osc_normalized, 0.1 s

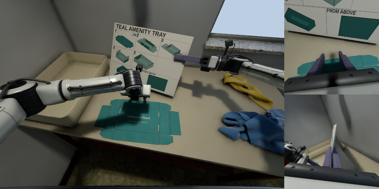R 652 -170 200, 37 93 -7, 79 -35 -50, 3. L 542 22 19, 44 -4 -90, -10 -99 0, 60. Base. Head 0 50. Camera 147 0 519, 64 0 -77, 0 -100 0

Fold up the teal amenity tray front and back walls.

[-0.003, 0.000, -0.045, -0.030, 0.003, 0.002, 0.38, 0.004, -0.013, 0.012, 0.014, 0.093, 0.000, 0.07, 0.000, 0.000, 0.000, 0.000, 0.000]
